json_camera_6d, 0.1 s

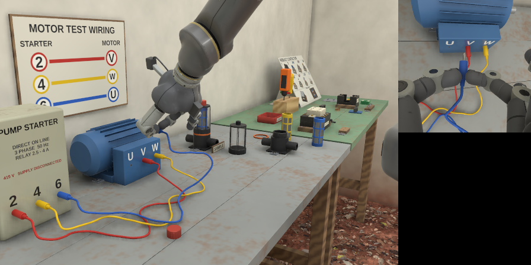R -99 -9 898, -40 59 70, 64 -36 68, 4, tips 0 -17 159, 30 94 176, 0 11 161, -30 94 176. Base. Camera 372, 1 -97 -25
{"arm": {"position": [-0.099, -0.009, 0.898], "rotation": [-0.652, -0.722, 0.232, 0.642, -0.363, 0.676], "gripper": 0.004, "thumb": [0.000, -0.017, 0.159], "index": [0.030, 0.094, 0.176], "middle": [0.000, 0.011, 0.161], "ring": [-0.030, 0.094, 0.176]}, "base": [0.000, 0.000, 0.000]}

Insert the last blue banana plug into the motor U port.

{"arm": {"position": [-0.107, 0.038, 0.907], "rotation": [-0.650, -0.724, 0.231, 0.637, -0.353, 0.686], "gripper": 0.000, "thumb": [0.000, 0.008, 0.140], "index": [0.030, 0.094, 0.176], "middle": [0.000, -0.026, 0.128], "ring": [-0.030, 0.094, 0.176]}, "base": [0.000, 0.000, 0.000]}
